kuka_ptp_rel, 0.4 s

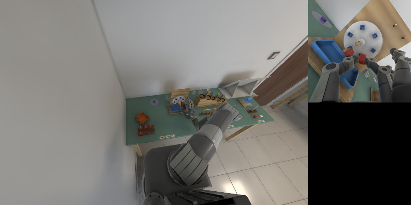R joints 57 90 10 85 -45 -93 71, 640 -267 89, 97 26 -2, 19 -65 74, 3, tips 0 -16 174, 30 95 176, 0 10 176, -30 95 176. Torso joints 916. Base. Camera 15 146 998, 61 -9 -79, -14 -99 0

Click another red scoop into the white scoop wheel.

PTP_REL {A1 -1.23, A2 0.43, A3 0.58, A4 -2.05, A5 0.21, A6 1.47, A7 0.57}
GRIP(0.0)
SET_base({forward -0.3, left 0.0, turn_left -0.05})
